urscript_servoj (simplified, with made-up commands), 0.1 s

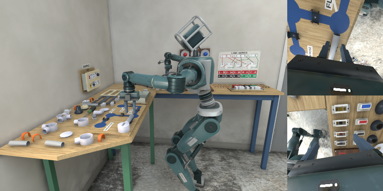R joints 120 90 -100 124 -80 104 -163, 325 -387 1002, 5 1 -100, 30 -95 0, 110. L joints 97 88 -95 110 -89 92 121, 368 442 920, 1 0 -100, -99 -15 -1, 36. Torso joints 338. Base. Camera -44 1319 1277, 33 -90 -26, -94 -34 -4
right: servoj([2.0918, 1.5710, -1.7434, 2.1565, -1.3915, 1.8075, -2.8400])
right: rq_move(0)
left: servoj([1.6960, 1.5313, -1.6525, 1.9213, -1.5512, 1.6017, 2.1098])
left: rq_move(171)
set_torso([0.338])
set_base([0.000, 0.000, 0.0000])

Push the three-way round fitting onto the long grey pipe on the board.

left: servoj([1.7191, 1.5264, -1.6185, 1.9156, -1.5301, 1.6563, 2.1104])
set_base([0.000, 0.000, 0.0001])
